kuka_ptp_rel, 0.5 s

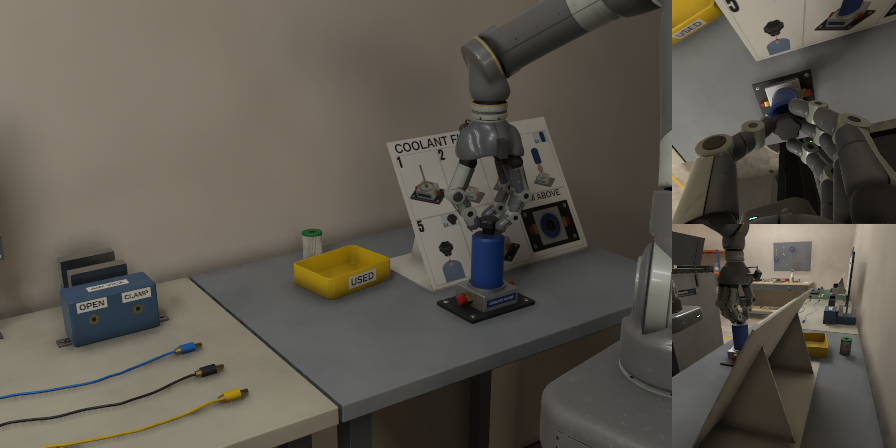R joints 66 19 51 104 -38 76 88, 515 -192 169, 0 0 -100, -47 -88 0, 33, tips 0 -25 175, 30 15 175, 0 32 179, -30 15 175. Torso joints 717. Camera -318 885 607, 72 -62 -31, -66 -75 -3

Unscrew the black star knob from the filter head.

PTP_REL {A1 7.49, A2 3.43, A3 10.32, A4 0.34, A5 -5.93, A6 1.61, A7 -52.74}
GRIP(18.9)
SET_thumb({thumb_x 0.0, thumb_y -7.3, thumb_z 2.0})
SET_index({index_x 0.0, index_y 3.6, index_z 0.8})
SET_middle({middle_x 0.0, middle_y 2.9, middle_z 0.1})
SET_ring({ring_x 0.0, ring_y 3.6, ring_z 0.8})
